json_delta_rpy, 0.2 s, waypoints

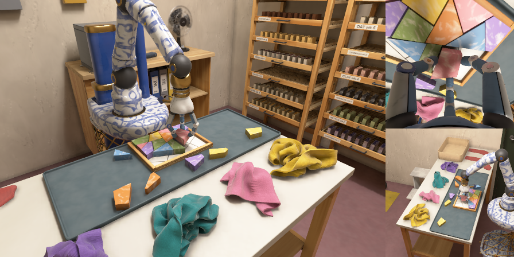R 443 51 69, 0 0 -100, 7 100 0, 49, tips 0 -34 147, 28 16 146, -28 16 146. Base. Camera 1124 -415 531, -70 53 -48, 60 80 -1

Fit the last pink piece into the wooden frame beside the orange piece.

{"arm": {"position": {"x": 0.1, "y": 0.0, "z": -4.6}, "grip": 0.24, "thumb": {"thumb_x": 0.0, "thumb_y": 6.6, "thumb_z": -1.5}, "index": {"index_x": -5.5, "index_y": -4.6, "index_z": -1.9}, "middle": {"middle_x": 5.4, "middle_y": -5.4, "middle_z": -2.0}}, "base": {"forward": -0.1, "left": -0.1, "turn_left": 0.0}}
